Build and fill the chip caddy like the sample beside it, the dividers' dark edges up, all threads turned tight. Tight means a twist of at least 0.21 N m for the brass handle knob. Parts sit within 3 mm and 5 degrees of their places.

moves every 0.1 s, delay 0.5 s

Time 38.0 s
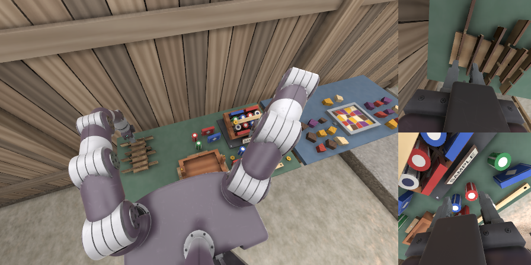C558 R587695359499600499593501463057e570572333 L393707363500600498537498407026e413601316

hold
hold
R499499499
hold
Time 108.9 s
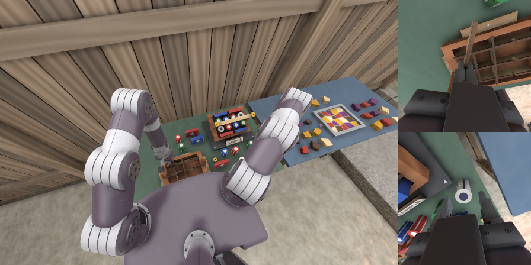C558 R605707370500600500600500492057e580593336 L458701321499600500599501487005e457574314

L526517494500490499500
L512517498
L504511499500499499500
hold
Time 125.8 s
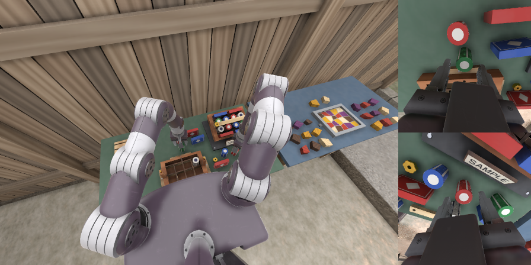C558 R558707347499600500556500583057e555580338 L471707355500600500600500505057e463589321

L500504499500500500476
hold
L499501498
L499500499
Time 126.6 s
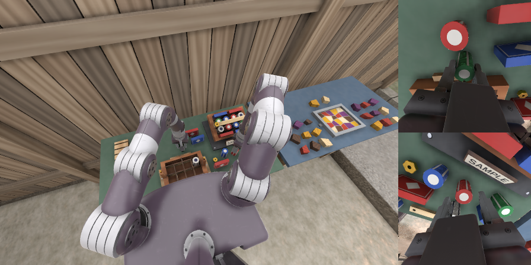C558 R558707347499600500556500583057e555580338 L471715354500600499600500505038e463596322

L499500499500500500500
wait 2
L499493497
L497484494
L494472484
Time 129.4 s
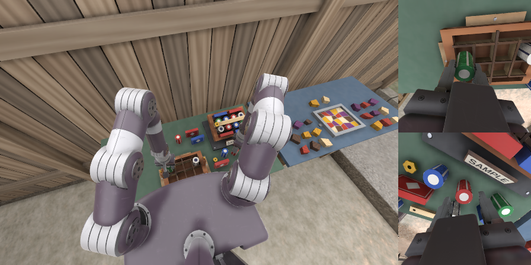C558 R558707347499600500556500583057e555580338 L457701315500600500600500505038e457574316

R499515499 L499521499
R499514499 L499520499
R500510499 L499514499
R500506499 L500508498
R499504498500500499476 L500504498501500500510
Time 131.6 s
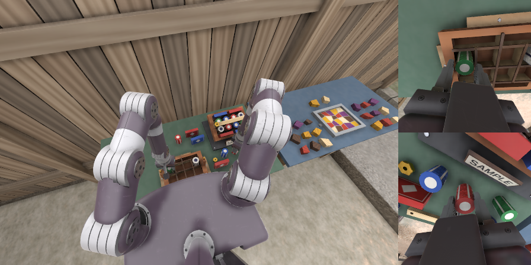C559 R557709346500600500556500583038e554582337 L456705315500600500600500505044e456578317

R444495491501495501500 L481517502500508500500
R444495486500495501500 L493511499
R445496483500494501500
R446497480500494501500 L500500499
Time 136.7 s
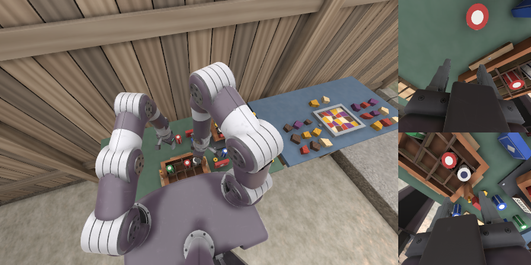C558 R504684323499600500533500594057e509557316 L454703352499600499588500453057e452584321

R551519502
R552519502
R552519502
R550519502
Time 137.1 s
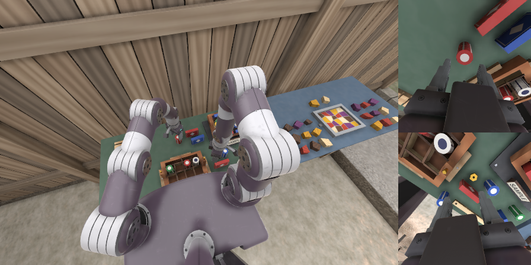C558 R525688325499600500533501594057e527560317 L464704368499600499583500445057e457594323

R545519503
R532518502
R517515501
R506509500
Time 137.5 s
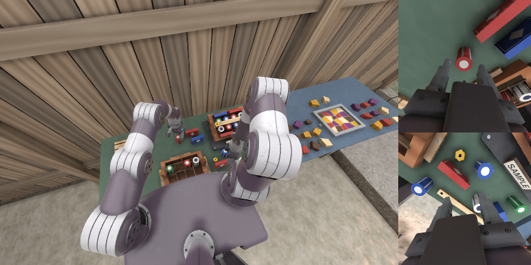C558 R546696326498600500533501594057e546569319 L465706369500600500583500444057e458597324

hold
hold
R500499499500500499500
hold
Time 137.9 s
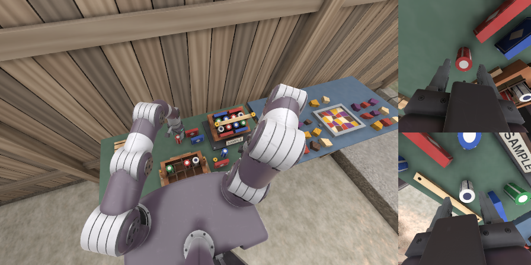C558 R563704328498600500533501594057e560577321 L464706369500600500583500444057e457597324

hold
hold
hold
L498499498
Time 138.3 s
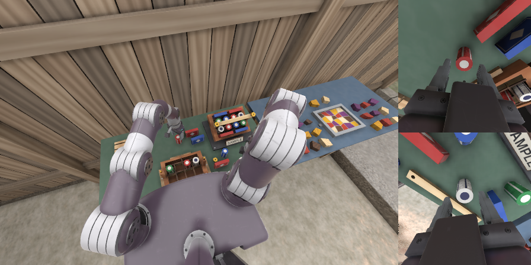C558 R565707328499600500533500594057e561580320 L465706369500600500583500444057e457597324

R498499498
hold
hold
hold
L499502499
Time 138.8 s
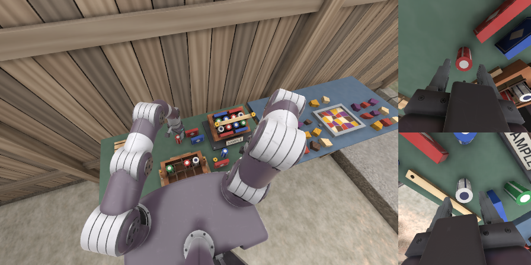C558 R565707328500600500533500594057e561580320 L465706369500600500583500444057e457597324

L499506498
L499512498
L499515499
L499514499
L499510499
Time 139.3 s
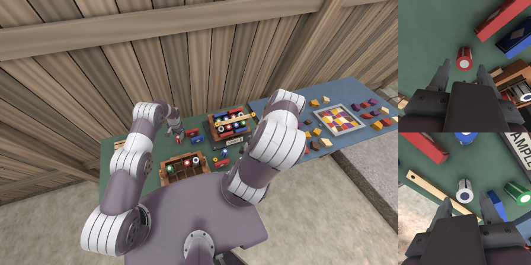C558 R565707328500600500533500594057e560580320 L464706369500600500583500444057e457596324

L500507498
L500504499
L500502499
hold
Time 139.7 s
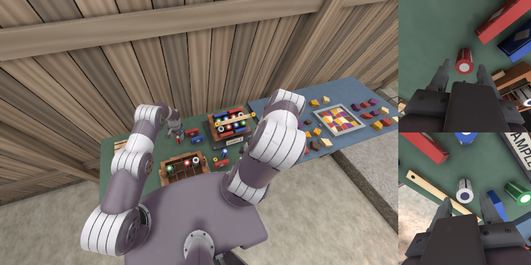C558 R565707328500600500533500594057e560580320 L464711369500600500583500444057e457601324

hold
L499499498500500499477
hold
L499500499500500500500
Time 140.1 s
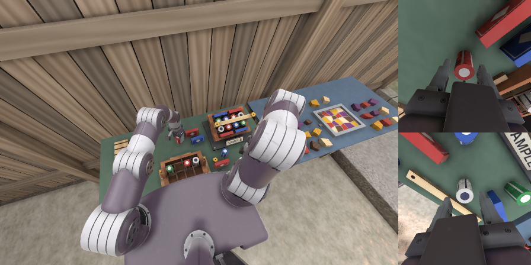C558 R565707328500600500533500594057e560580320 L464714369500600500583500444057e457604324

L499500499500500500493
hold
hold
L500492497500500500504
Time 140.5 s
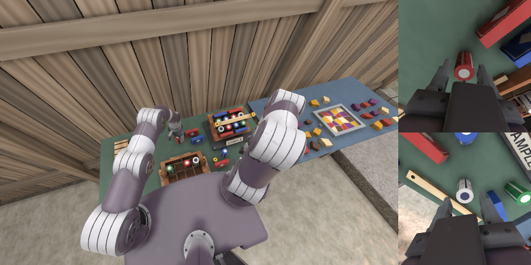C558 R565707328500600500533500594057e560580320 L464715369500600500583500444053e457604325

L500483494
L502475482
L504471467
L506471455
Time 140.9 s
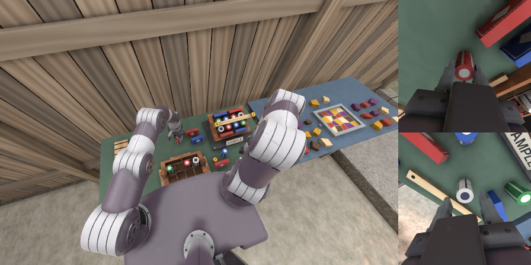C558 R565707328500600500533500594057e560580320 L464715369500600500583500444038e457605325

L507473450
L507475448
L506475448
L506476447
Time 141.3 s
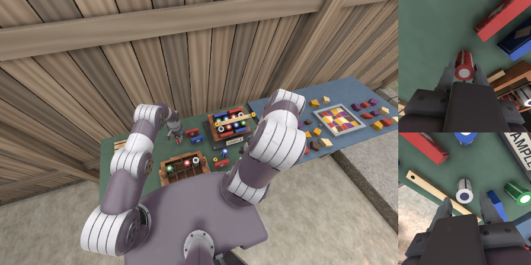C559 R565707328500600500533500594057e561580319 L465710366500600500583500444038e457597323

L507477446
L507485446
L507496445
L506511449
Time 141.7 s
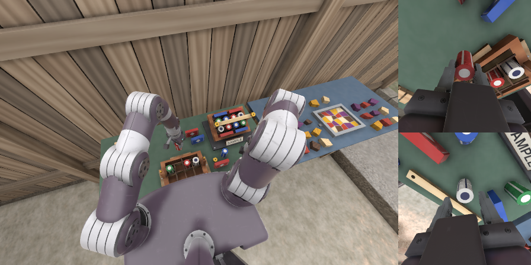C558 R565707328500600500533500594057e560580320 L467699347500600501583500444038e461578318

L505522456
L503524470499500500500
L502519483
L500510493500500500500
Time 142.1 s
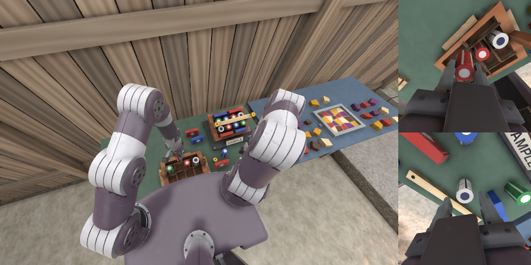C558 R565707328500600500533500594057e560580320 L471691326500600501583500444038e465566309

hold
L499499499
hold
hold
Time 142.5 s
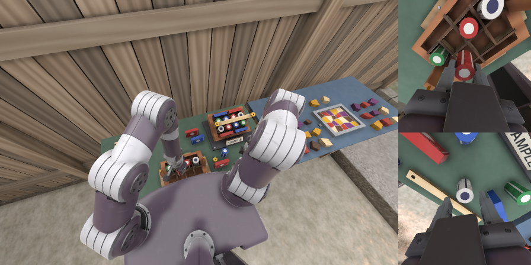C558 R565707328500600500533500594057e560580320 L473698308500600500583500444038e472571308

R499502499 L500502499501500500500
R498507499 L500506499
R498512499 L499514499
R499515499 L499521499
R500514500 L499521499
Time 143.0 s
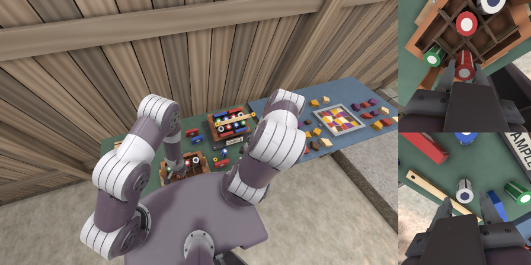C558 R565707328500600500533500594057e560580320 L473701307500600500583500444038e473574308

R500510500 L500515498
R499507498 L500508499
R499504498 L499504499
hold
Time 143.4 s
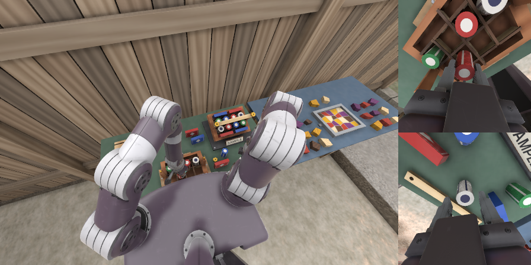C558 R564710328500600500533500594057e560583320 L473704307500600500583500444038e474577310

hold
hold
R500499500500500500476 L500500499500500500510
L500500499500500500506
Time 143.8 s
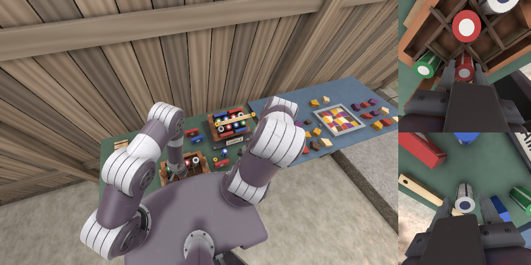C558 R564715328500600500533500594057e560588320 L473712307500600500583500444038e475585311

R499500499
R499500498
hold
R499500498500500500493 L499499499
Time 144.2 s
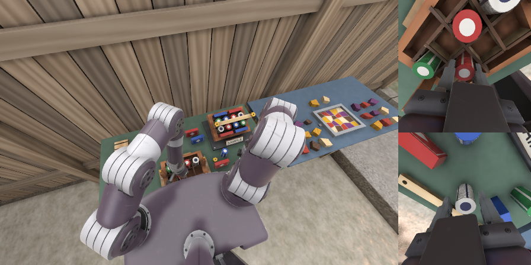C558 R564716328500600500533500594057e560589320 L473712307500600500583500444038e475585312

hold
hold
R499492498 L499491498
R497481497 L499481498
R490466496501497500500 L496466498500498500500
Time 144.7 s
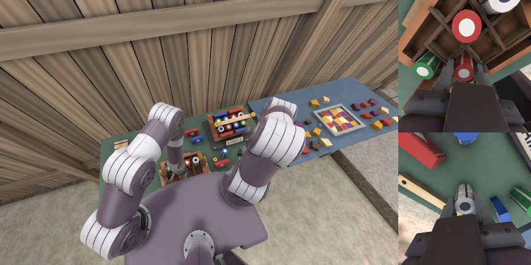C558 R564716328500600500533500594038e560589321 L473712307500600500583500444044e475586312

R481456493500495500500 L491456498500496500500
R471453490500492500500 L482451497500493500500
R464455489500491500500 L473452497500489500506
R457462489500490500500 L466461497500485500500
R451470490500490501500 L460472497499482500508
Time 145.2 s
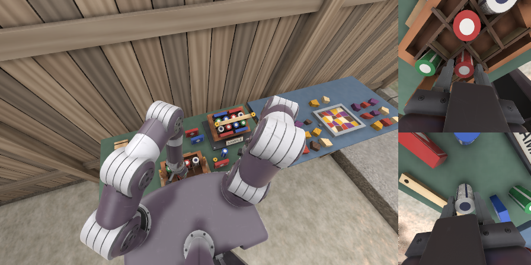C558 R564713328500600500533500594038e559586320 L473709306500600500583500444044e474582311

R447475490500490501500 L453485496499479500500
R446478489499490501500 L447495496499477501500
R445479488499491501500 L445502496500475501500
R445480486500491502500 L446508496500475501500
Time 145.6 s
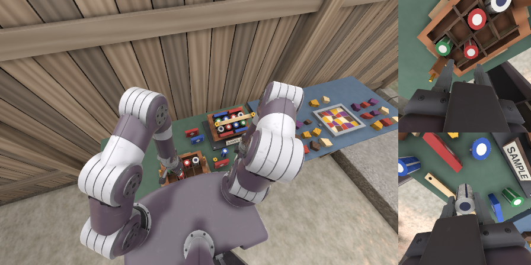C558 R554695325501600501523499597038e550568315 L467690306500600501588500452049e465563304

R446483484500491502500 L452521495500478500500
R446487483499491502500 L457532496500481500500
R445495482499491501500 L462538496500482501500
R446504481499491501500 L466537498500484501500
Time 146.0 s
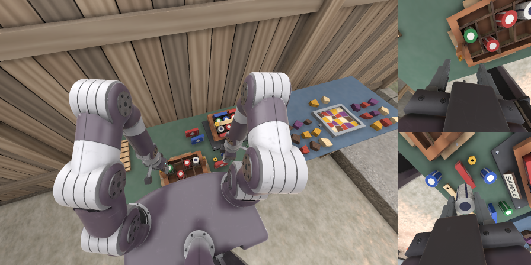C558 R534683322501600501509499600038e534557310 L448682305500600500598500478057e448555301

R446511479499491501500 L477531498500489501500
R448516479500490502500 L488522498500495501500
R449518479500489502500 L496512498501498501500
R450518481499488501500
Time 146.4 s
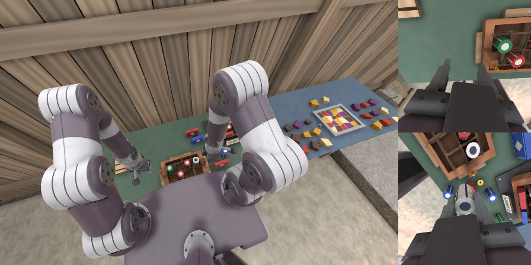C558 R512676316501600501497499600038e517550306 L428690304501600500599499510057e427563305

R451517485499487501500
R452519488500487501500
R459526492500488501500
R470535495500490501500
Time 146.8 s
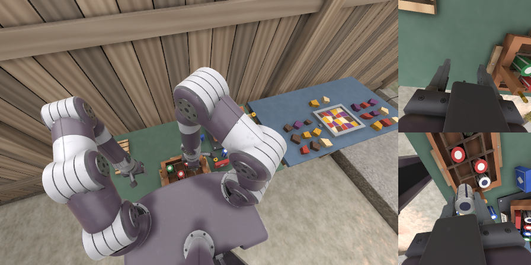C558 R491680308501600501484500599038e500553301 L418703304501600500597499526057e416576307

R483534498500494501500
R492526499500497501500
R498513500
R501505499
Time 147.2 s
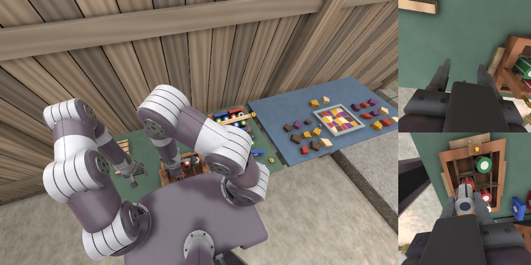C558 R470687303501600501466500594038e480560298 L418704304500600500596500526057e416577307

hold
hold
hold
hold
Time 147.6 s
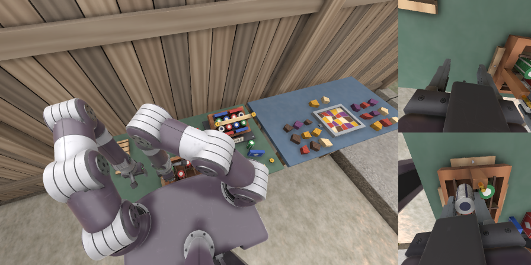C558 R462700302501600500457500590038e471573298 L418704303500600500596500526057e416577307

R502499500 L502499500
R504499500 L503499501
hold
R502499500
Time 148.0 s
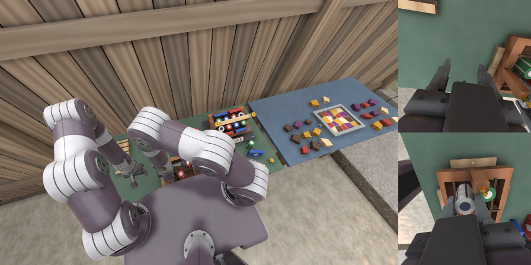C558 R461702302500600500457500590038e471575298 L418704303500600500596500526057e416577307

hold
hold
R502501499
R502506499
R502514500
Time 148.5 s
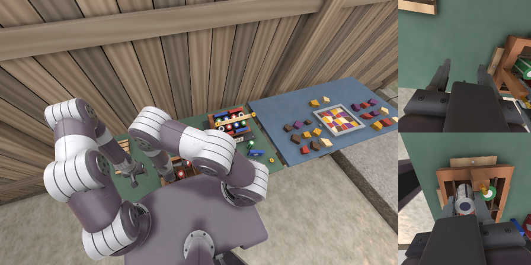C558 R462702302500600500457500590038e471575298 L418704304500600500596500526057e416577308

R502521500
R502520499500500500500
R501514499
R501508499
R501505499500500500510
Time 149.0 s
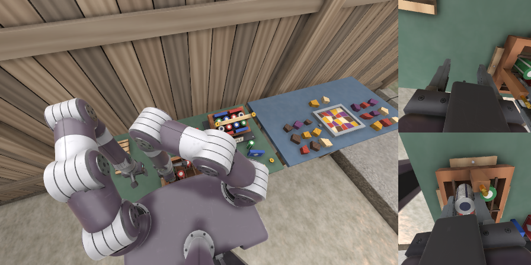C558 R462703302500600500457500590038e471576298 L418704304500600500596500526057e416577308

R501501500500500500505
hold
hold
hold
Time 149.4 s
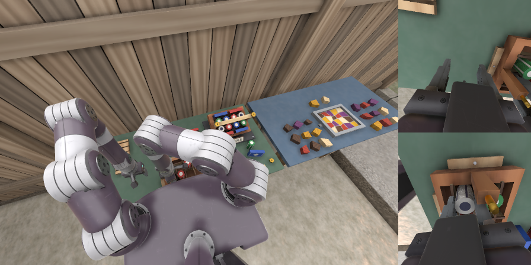C558 R462711302501600500457500590038e471584298 L418704304500600500596500526057e416577308

hold
R501491499
R501482499
R502471502500500501500
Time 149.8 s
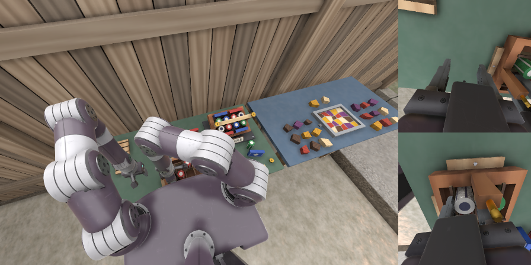C558 R462713302501600500457500590043e470586299 L418704304500600500596500526057e416577308

R504467508500500501497
R509475523500501500500
R514487537500502500500
R516495544500502500500
R515498545500502500500
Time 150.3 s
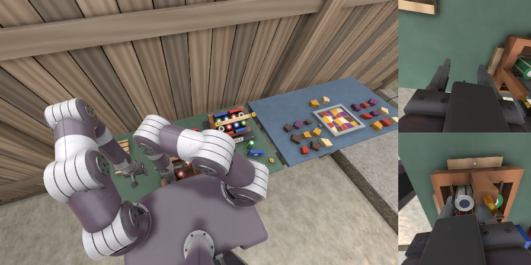C558 R462709302501600500457500590043e471582299 L418704304500600500596500526057e416577308

R515499546500503499500
R516498550
R517499554500502500500
R518501556500503500500
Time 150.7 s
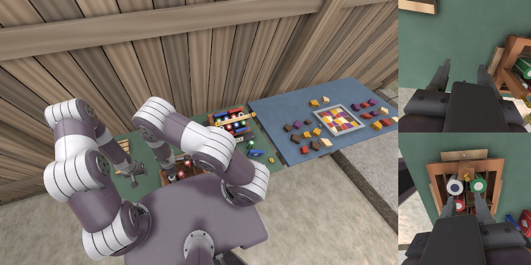C558 R465699311500600500458500591040e474573306 L418704304500600500596500526057e416577308

R519503556500503500500
R519503554501503500500
R519503554501503500500
R518503554
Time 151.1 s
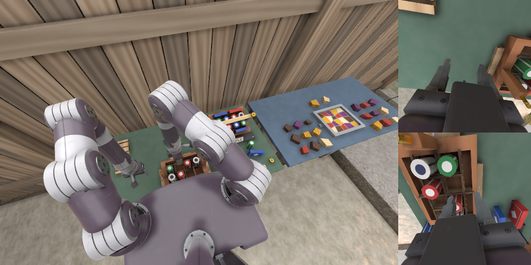C558 R471699329500600500461500592040e481573320 L418704304500600500596500526057e416577308

R518504553501502499500
R518506552501503499500
R515509542
R510513526
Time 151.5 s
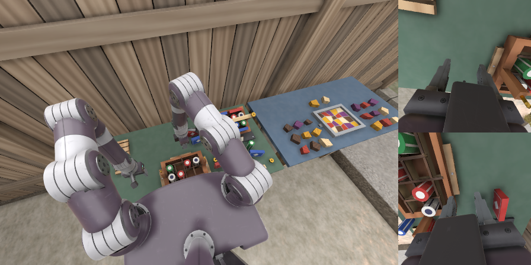C558 R477700351500600499464501593040e492577333 L418704304500600500596500526057e416577307

R505512512501501500500
hold
hold
hold
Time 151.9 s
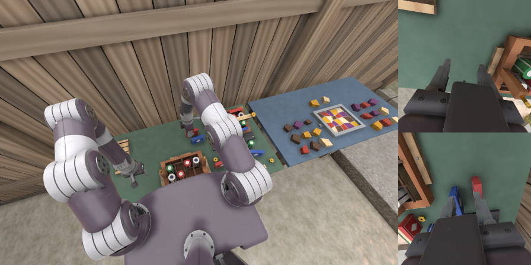C558 R484702373500600499467501595040e500584342 L418704304500600500596500526057e416577307

hold
hold
hold
R500499499
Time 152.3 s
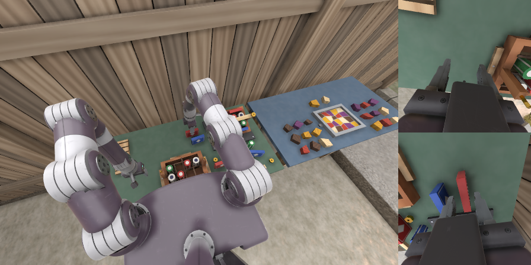C558 R486707381500600499469501595040e503591345 L418704303500600500596500526057e416577307

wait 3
R503504499
R505509499
R505515499
R502516500
R501514500
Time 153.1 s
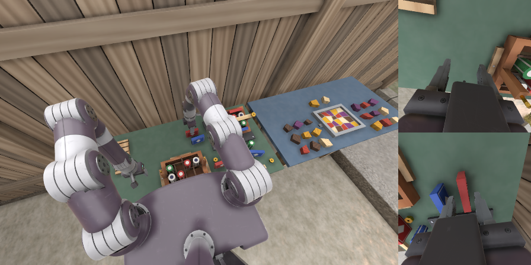C558 R486707381500600500469500595040e503591345 L418704303500600500596500526057e416577307

R500510499
R501507499
R501504499501500500474
R501502500
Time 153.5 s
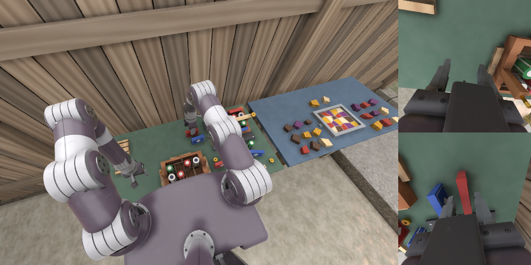C558 R487711381500600500469501595040e503594346 L418704304500600500596500526057e416577307

R500501499
hold
hold
R500500499500500500494
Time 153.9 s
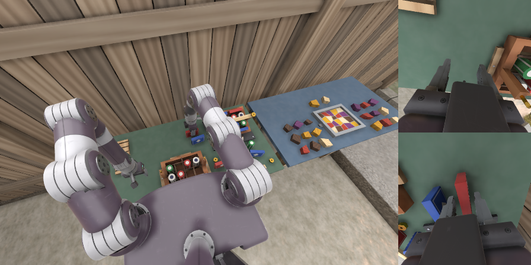C558 R488716381500600500469500595040e503599347 L418704303500600500596500526057e416577307

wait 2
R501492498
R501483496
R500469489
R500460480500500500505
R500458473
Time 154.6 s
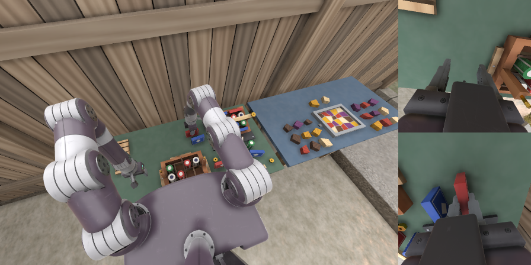C558 R487716381500600500469500595018e503599347 L418704304500600500596500526057e416577307

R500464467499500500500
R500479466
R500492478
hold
